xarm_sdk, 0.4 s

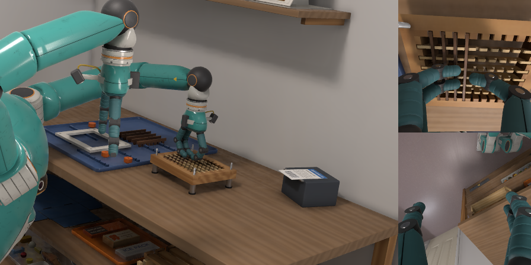R 292 -329 270, 0 0 -100, 0 100 0, 126, tips 0 -75 146, 12 74 147, -12 74 147. L 575 208 59, 0 0 -100, 45 -89 0, 11, tips 0 15 130, 12 -13 131, -12 -13 130. Base. Camera 177 -1576 637, 22 94 -26, 97 -20 11
right.set_servo_cartesian([292.1, -328.5, 269.6, -180.0, 0.0, -180.0])
right.set_gripper_position(850)
right.move_thumb(0.0, -74.9, 145.6)
right.move_index(11.5, 73.6, 146.7)
right.move_middle(-11.5, 73.6, 146.7)
left.set_servo_cartesian([574.6, 207.7, 59.1, -179.9, 0.1, 26.5])
left.set_gripper_position(77)
left.move_thumb(0.0, 15.2, 129.6)
left.move_index(11.5, -13.4, 130.6)
left.move_middle(-11.5, -13.4, 130.4)
base.move(0.0, 0.0, 0.0)

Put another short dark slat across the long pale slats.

right.set_servo_cartesian([291.9, -328.7, 269.6, -180.0, 0.0, -180.0])
left.set_servo_cartesian([570.1, 228.5, 95.8, -179.3, 0.1, 26.9])
left.set_gripper_position(62)
left.move_thumb(0.0, 14.1, 129.4)
left.move_index(11.5, -13.3, 130.9)
left.move_middle(-11.5, -13.2, 130.6)
base.move(-0.2, 0.0, 0.0)
